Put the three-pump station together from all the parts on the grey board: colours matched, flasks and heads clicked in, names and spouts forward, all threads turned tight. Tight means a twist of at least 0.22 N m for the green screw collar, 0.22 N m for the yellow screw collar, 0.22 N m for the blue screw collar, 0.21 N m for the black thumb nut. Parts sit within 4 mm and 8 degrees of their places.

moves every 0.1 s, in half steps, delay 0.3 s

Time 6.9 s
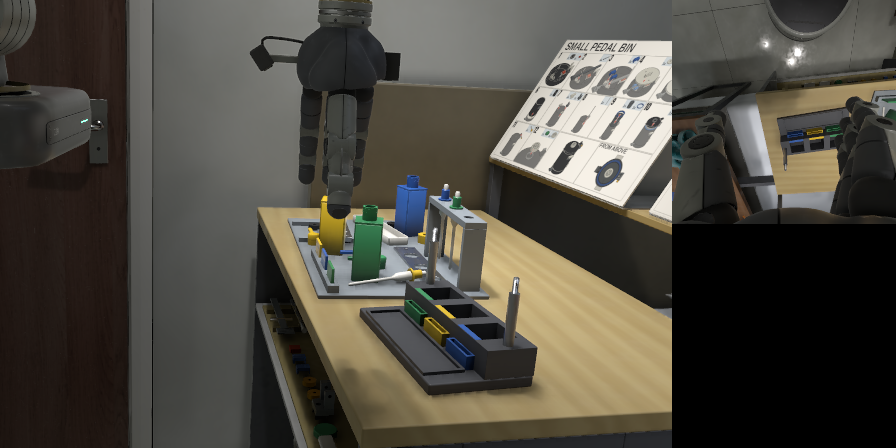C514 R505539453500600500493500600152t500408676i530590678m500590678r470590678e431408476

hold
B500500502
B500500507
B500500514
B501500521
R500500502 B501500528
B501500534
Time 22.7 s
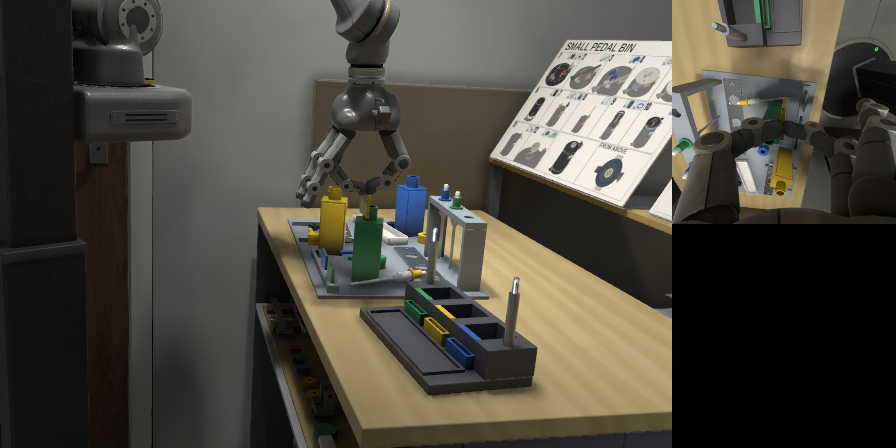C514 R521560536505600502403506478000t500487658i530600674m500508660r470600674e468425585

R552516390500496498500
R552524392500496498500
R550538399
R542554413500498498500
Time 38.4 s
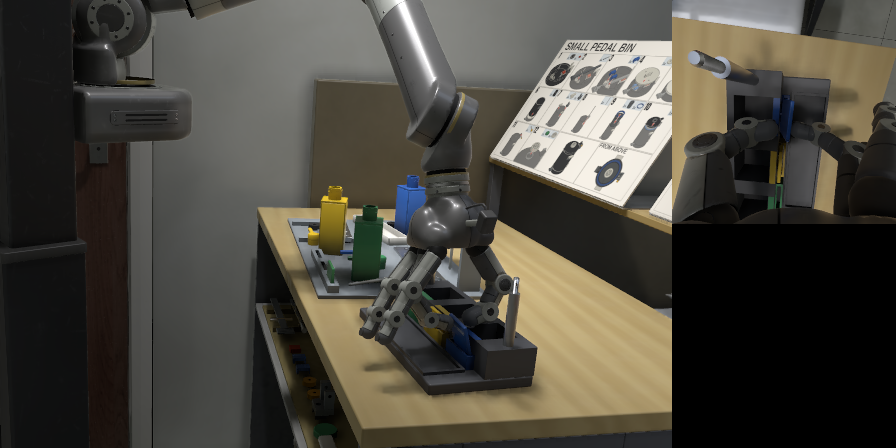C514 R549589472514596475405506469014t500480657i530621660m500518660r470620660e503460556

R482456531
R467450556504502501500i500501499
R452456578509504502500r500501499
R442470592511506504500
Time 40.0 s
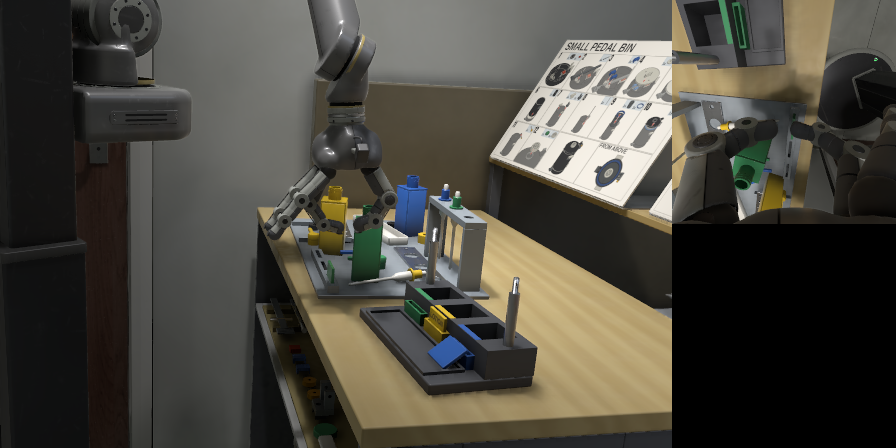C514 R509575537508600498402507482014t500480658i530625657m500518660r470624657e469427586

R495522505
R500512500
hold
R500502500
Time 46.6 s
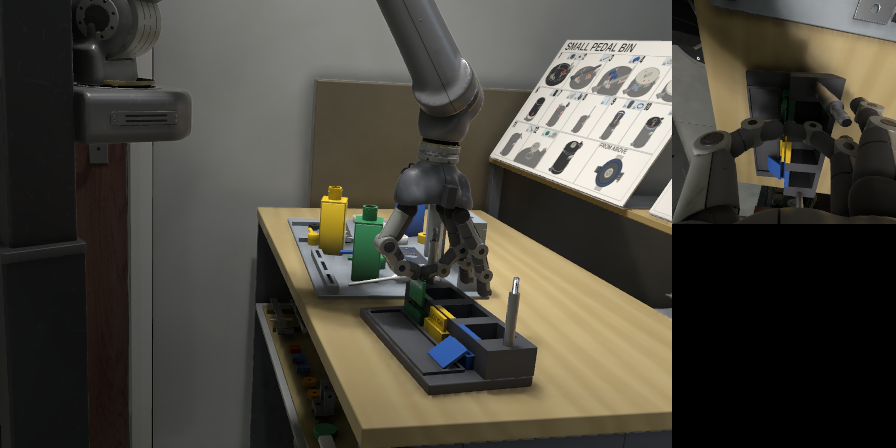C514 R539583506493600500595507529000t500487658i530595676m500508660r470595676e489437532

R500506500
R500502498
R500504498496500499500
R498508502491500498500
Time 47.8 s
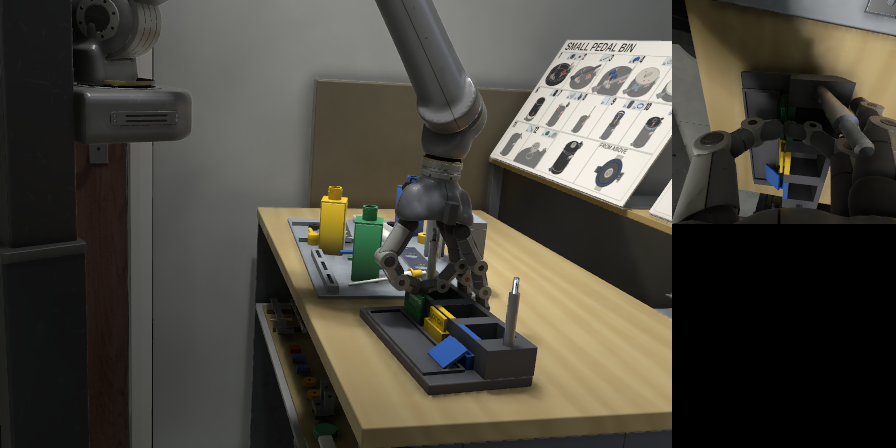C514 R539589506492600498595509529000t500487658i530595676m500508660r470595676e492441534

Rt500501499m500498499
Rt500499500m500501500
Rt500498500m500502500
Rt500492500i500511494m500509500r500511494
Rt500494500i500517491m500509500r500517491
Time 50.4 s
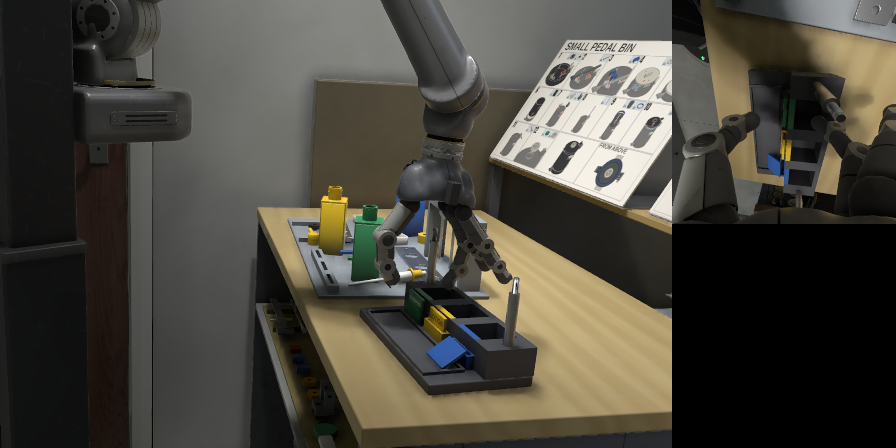C514 R539582506492600498595509529112t500434681i530625657m500570682r470625657e489437535

hold
R500480500t500506499m500491500
R499460496500504498500t500511499m500488500
R495446479502524489500t500510499m500490499
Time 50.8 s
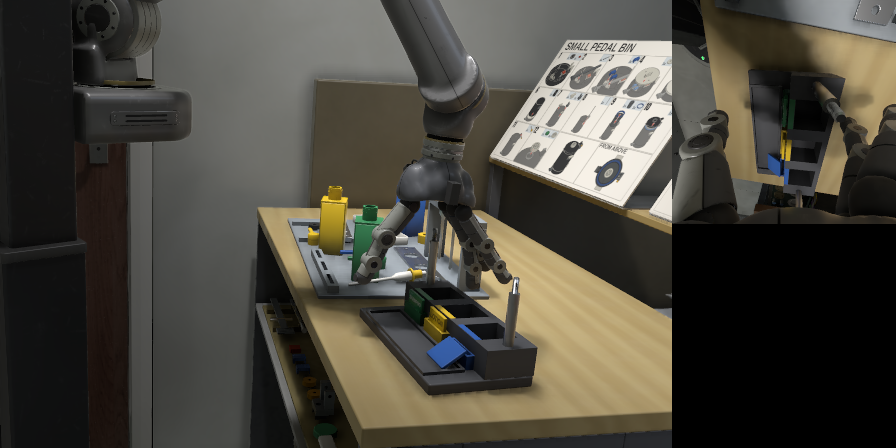C514 R539582506492600498595509529152t500409677i530625657m500591678r470625657e489437535

R491442457504548483500t500509499m500490499
R489454439509566476500t500508500m500489500
R488474429514576472500t500507500m500488500
R488490425518578471500t500506500m500488500
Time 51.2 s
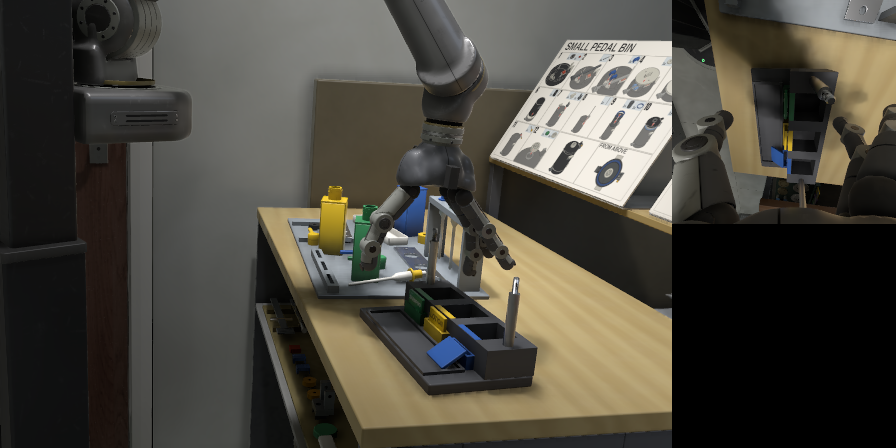C514 R539573503497600499599503516135t500419676i530625657m500578678r470625657e481429533

R487498423523578473500t500506500m500488500
R488506425529578473500t500507499m500488500
R488512427533578474500t500508499m500488500
R492524428538574477500t500509499m500488500
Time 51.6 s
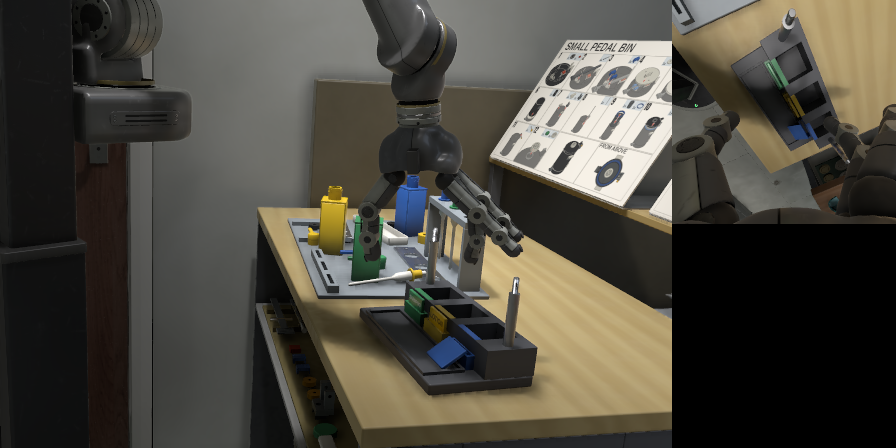C514 R537568488519598506590485460112t500428676i530625657m500563678r470625657e472424520

R498538433538568477500t500509500m500488500
R505556448533552483500t500510500m500490500
R509564467524534489500t500510500m500495500
R512554489511516494500t500510500m500496500
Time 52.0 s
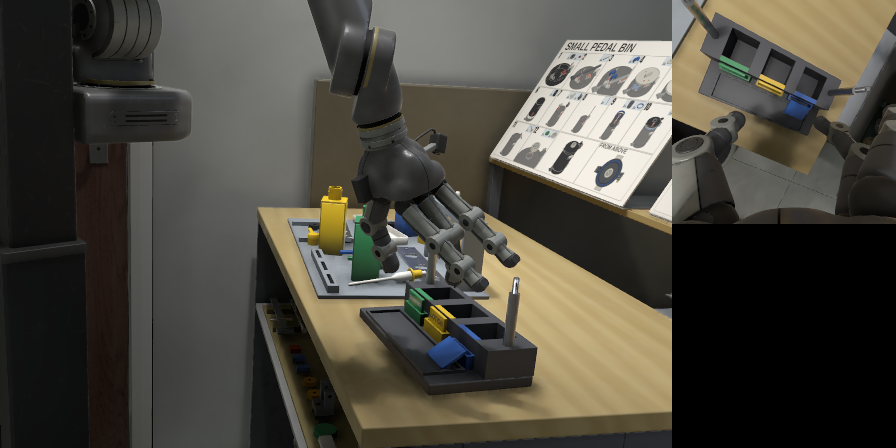C514 R536571472541590513550490414088t500437676i530625657m500548678r470625657e464429499

R510536500503506495500t500510500m500498500
R507516505t500512500
R502508502t500502500i500499501m500495499
Rt500502500i500500499m500499500
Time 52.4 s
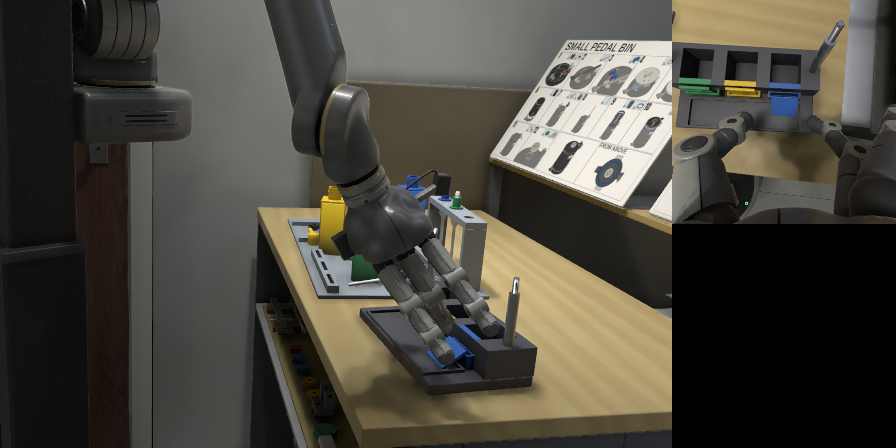C514 R537582466550585515529500404071t500446676i530625657m500541678r470625657e464438488

Rt500502500i500499500m500498500
Rt500506499i500497502m500494499r500498502
Rt500501500i500501500m500500499r500500499
R502502502t500502500i500501500m500503500
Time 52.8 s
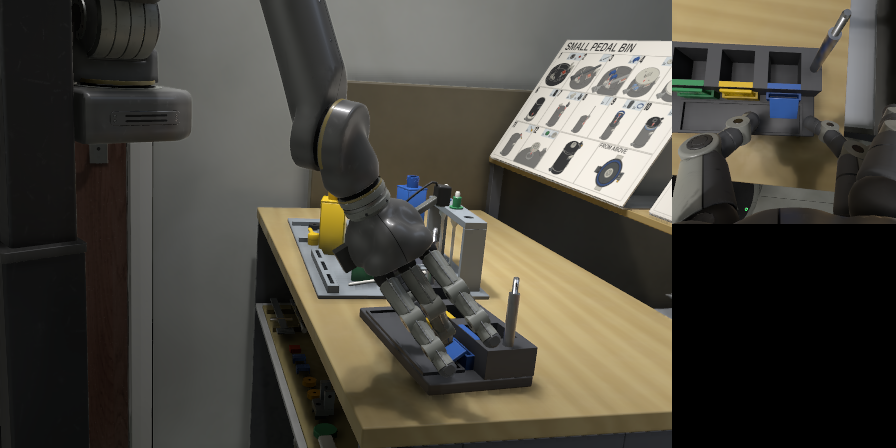C514 R538585466551585515529500404061t500454676i530623658m500538678r470625657e464441486

R508512500i500502499m500505501r500502498
R515524501500498500500r500505496
R519532504
R522534505r500502498
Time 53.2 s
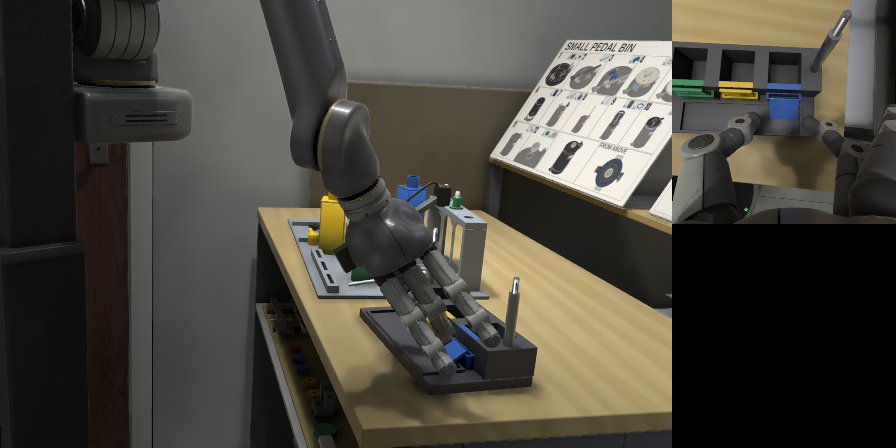C514 R539585466551585515529500404058t500457676i530624657m500538677r470621660e465442486

R517528504
R511520504
R507510503
R502504502
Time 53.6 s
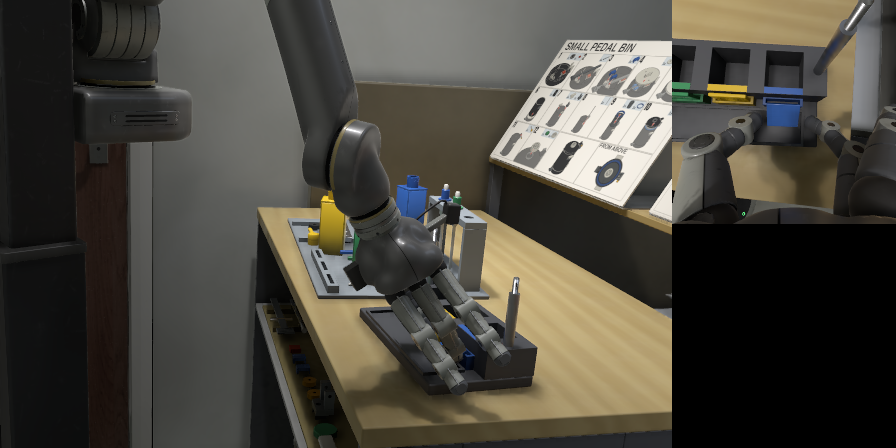C514 R543592467551585516530500404059t500458676i530624658m500540678r470625657e468448484

hold
R500500500
hold
hold
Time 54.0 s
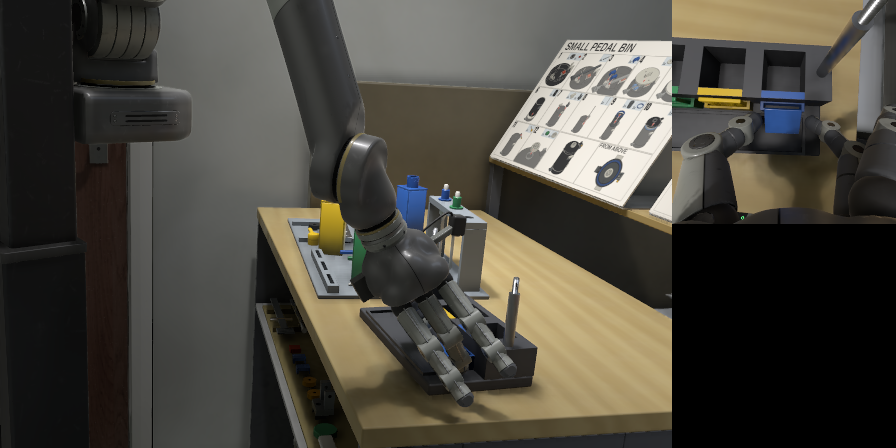C514 R544594467551585516529500404059t500458676i530624658m500540678r470624657e469449483

Rt500505500m500495500
hold
Rm500495500
Rt500505500m500495500
Rt500505500
Rt500502500i500501499
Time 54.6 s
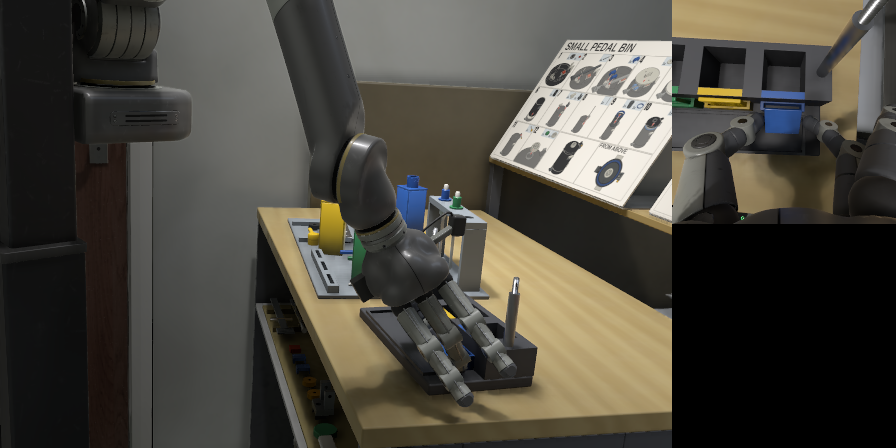C514 R544594467551585516529500404051t500461676i530624658m500535678r470624657e469449483

Rt500505499i500498501m500490498r500496504
Rt500509497i500494505m500483495r500493506
Rt500511497i500492507m500481494r500493506
Rt500512498i500493505m500481495r500492506
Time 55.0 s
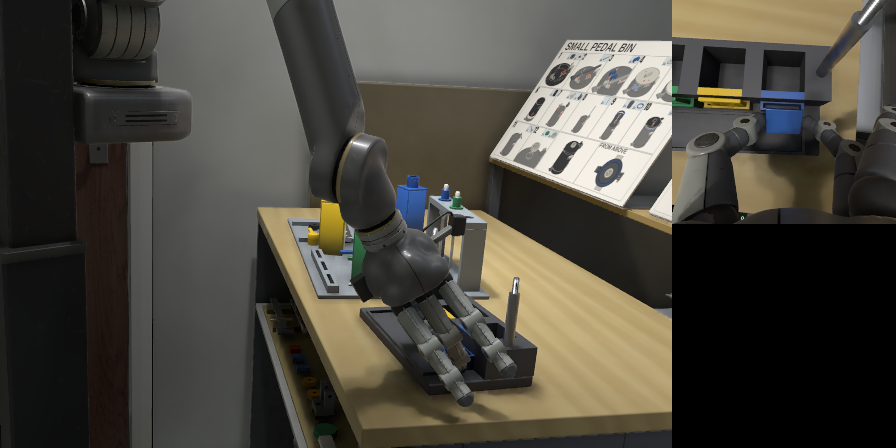C514 R544594467551585516529500404047t500463676i530622659m500534678r470624658e469449483

Rt500511498i500494504m500481495r500492506
Ri500495503r500492506
Ri500493504r500492505
R496492501i500493504r500493505
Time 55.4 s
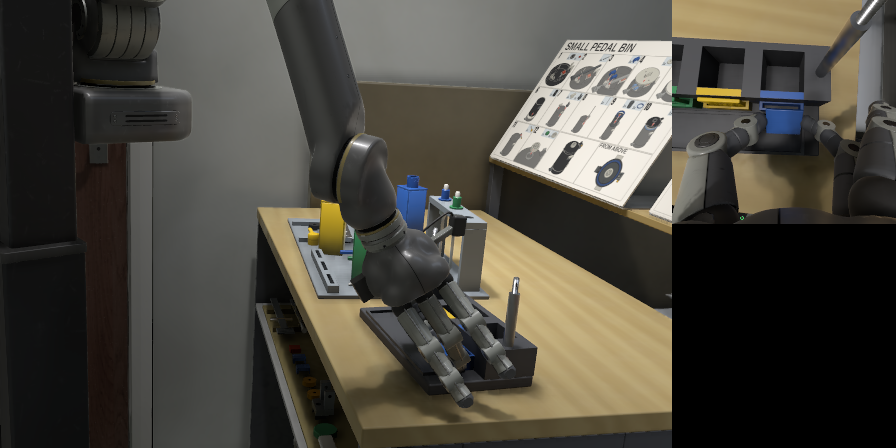C514 R544594467551585515529500404044t500465676i530611668m500533678r470614666e469449483

R487476499i500492504r500495503
R484446500500500502500i500493504m500480494r500496502
R485416505499500504500i500494503r500499500
R493400522498500511500i500495502r500498501
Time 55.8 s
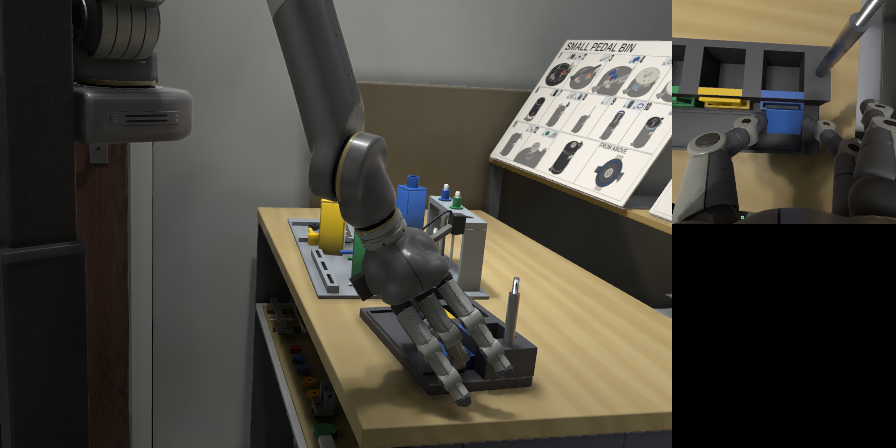C514 R543592467551585516529500404044t500465676i530603672m500533678r470606672e468447484

R502396545498502517500m500481495r500496502
R512408565496502521500i500497501
R519432578495502526500e515450607
R524450583494502530500r500497501e513468589
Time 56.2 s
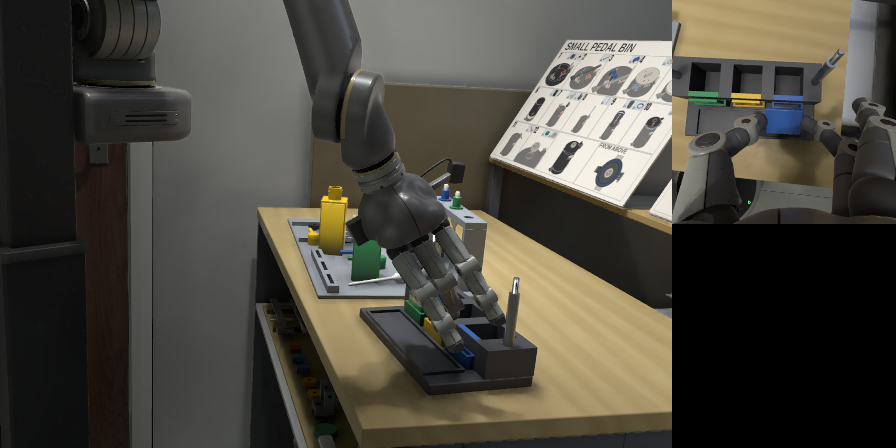C514 R541572472545588514529501404044t500465676i530596676m500533678r470602673e467431501

R529464586494502530500e520482582
R533472593492502530500r500497501e527494576
R535478603493504534500r500497501e531504567
R538476608492504537500e537514568
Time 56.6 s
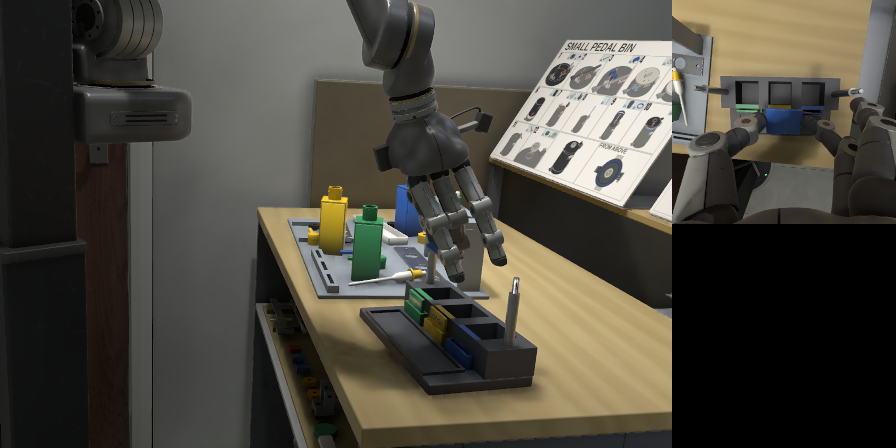C514 R545560489527596510526503404044t500465676i530595676m500533678r470598675e470422521

R539478612490504537500e548528578
R542478616490504537500e554540580
R542478618490504537500
R540480616490502537500
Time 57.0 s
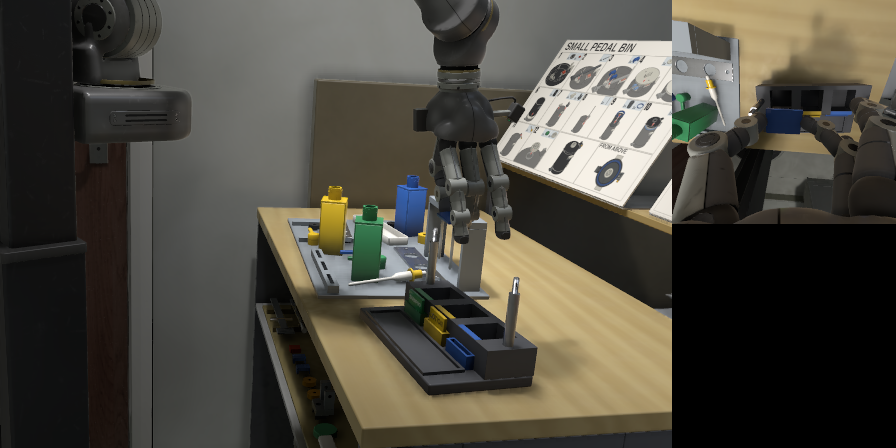C514 R552555512502600504522503403044t500465676i530595676m500533678r470595676e478425536

R539490612492502537500
R538502606491504535500
R531518596492504530500
R525540576493502524500
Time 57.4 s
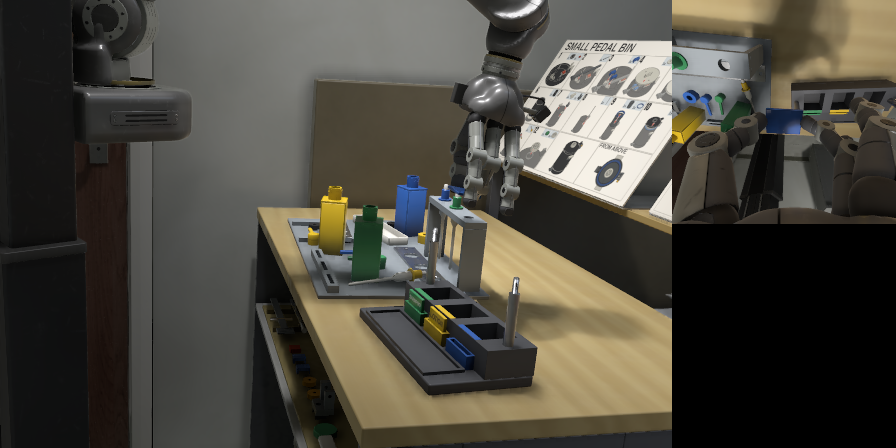C514 R560551537475597497519502402044t500465676i530595676m500533678r470595676e491438552

R516552554496500517500
R508548527
R504534507500500502500
R500518500
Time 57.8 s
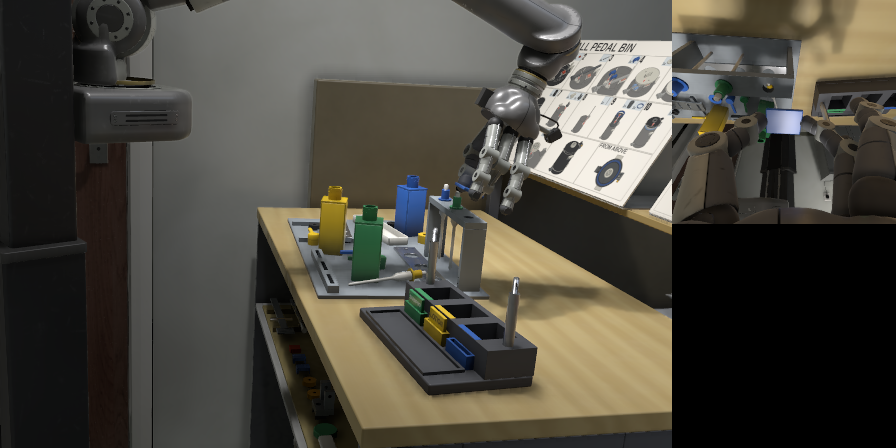C514 R565558553458590492517499401044t500465676i530595676m500533678r470595676e502460560

R500508500
hold
R500500500
hold
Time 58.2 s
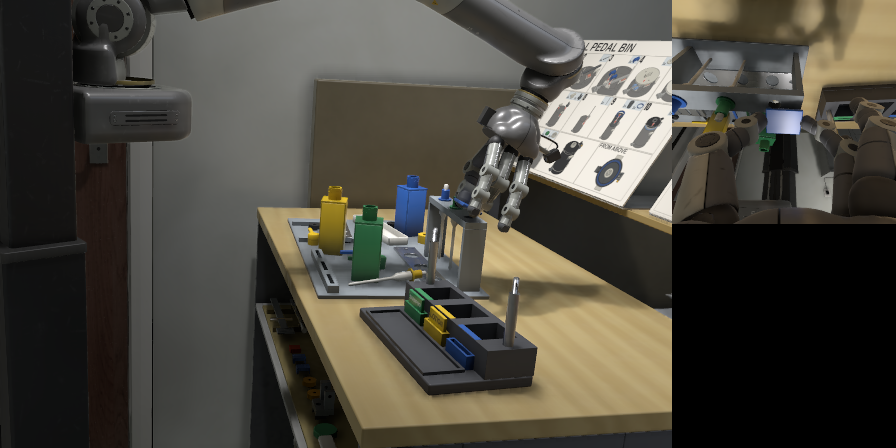C514 R565563554457590492517499401044t500465676i530595676m500533678r470595676e503464561

hold
R498508502
R499514504
R499512504502500502500
R500506502
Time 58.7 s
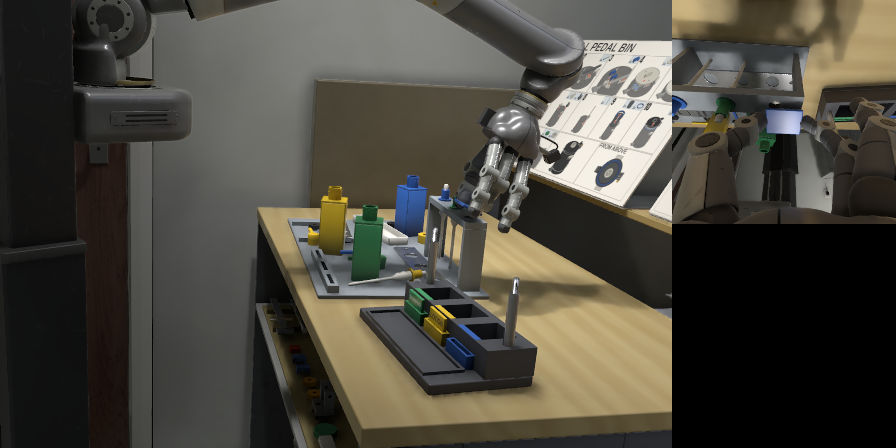C514 R565563554457590492517500401044t500465676i530595676m500533678r470595676e504464561

R500504500
hold
hold
R500500500
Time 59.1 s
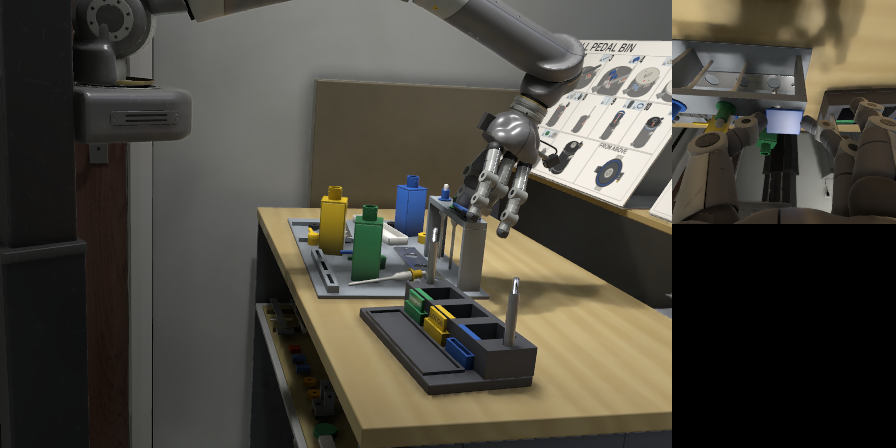C514 R565565555456590493517501401044t500465676i530595676m500533678r470595676e504466561

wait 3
R500502500t500507498m500489497
R500504500t500501500m500498500
Rt500499500m500501500
Rt500497500m500502500
Rt500496500m500502500
Rt500493500i500506497m500505499r500505497
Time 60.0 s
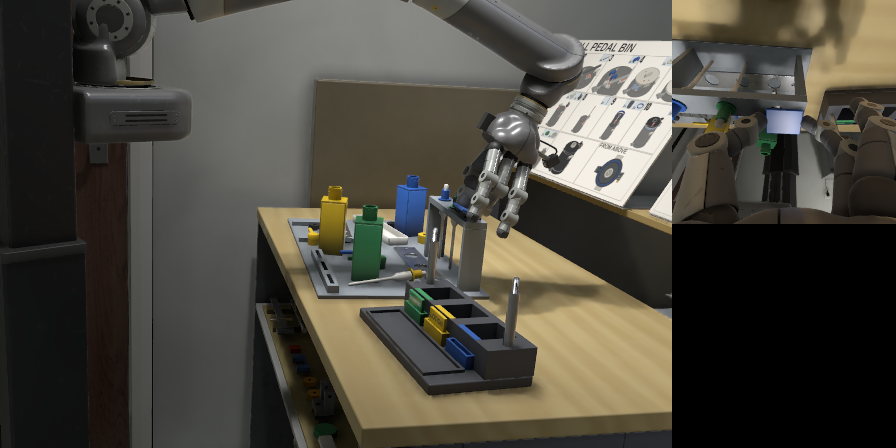C514 R565565555456590493517501401046t500465676i530595676m500534678r470595676e504466560

Rt500492501i500516492m500505500r500516491
Rt500492501i500517491m500503500r500517491
R498502500t500492501i500516490r500520487
R498500500i500514490r500515489
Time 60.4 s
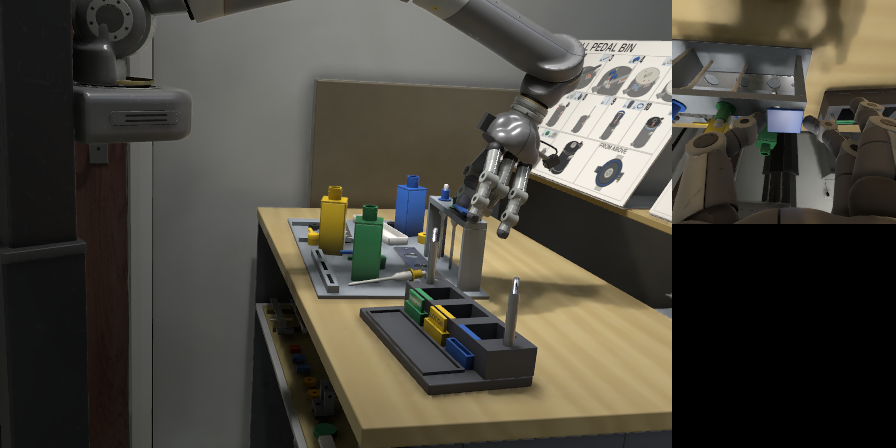C514 R565565555456590493517501401053t500462675i530598675m500538678r470597675e504466560

R498498502i500511491r500511492
Ri500507494
Rt500501500i500503497
Rt500503500i500505496r500501499
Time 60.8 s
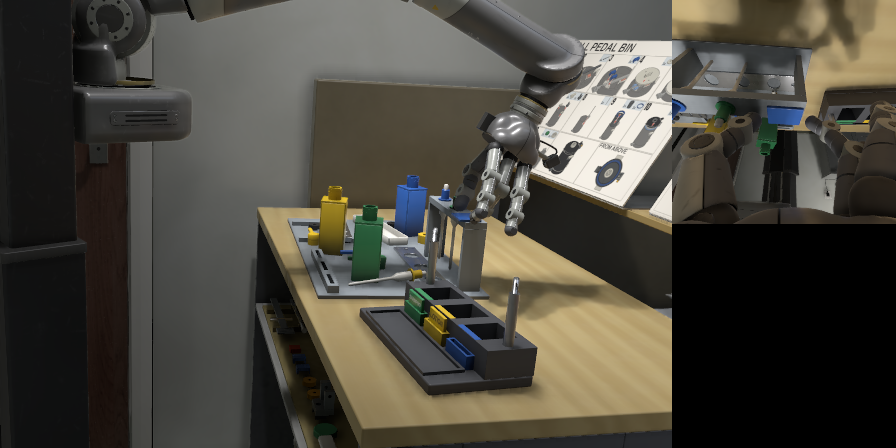C514 R565565555456590493517501401062t500455676i530619662m500540678r470620660e504465561

hold
R500496500t500501500m500502500
R500480500i500501499
R496464499500502498500m500502500
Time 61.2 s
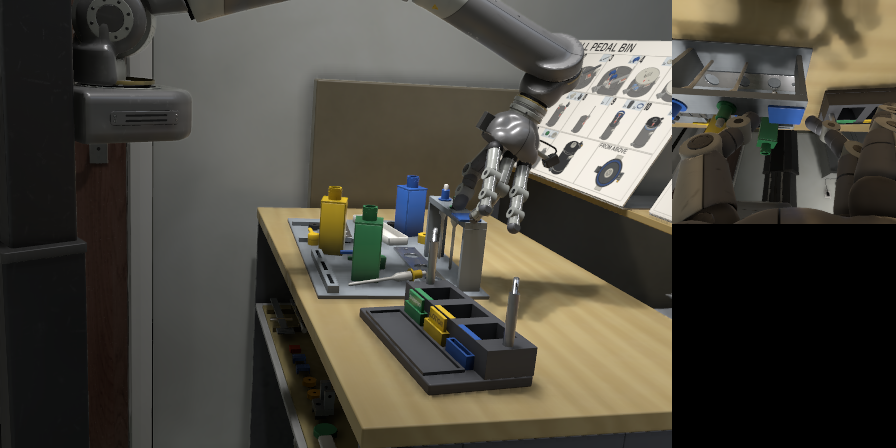C514 R565565555456590493517501401061t500455676i530623659m500540678r470624657e504465561

R478456501498504492500
R456456504497506488500
R444458506499508484500
R435472504498508482500
